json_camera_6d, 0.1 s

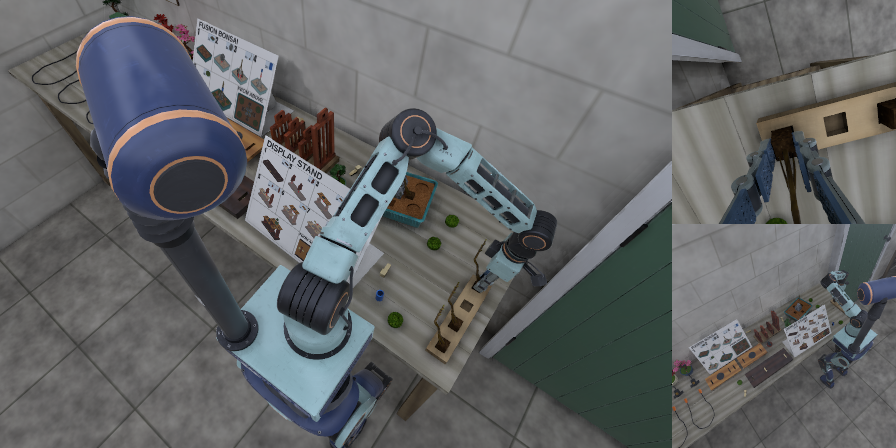R 408 159 1059, -8 51 85, -61 65 -45, 25. Base. Camera 1026, -1 -57 -82
{"arm": {"position": [0.408, 0.159, 1.059], "rotation": [0.790, 0.555, -0.259, -0.607, 0.653, -0.452], "gripper": 0.025}, "base": [0.000, 0.000, 0.000]}

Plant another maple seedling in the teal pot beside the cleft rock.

{"arm": {"position": [0.408, 0.142, 1.034], "rotation": [0.796, 0.550, -0.255, -0.600, 0.658, -0.455], "gripper": 0.001}, "base": [0.000, 0.000, 0.000]}
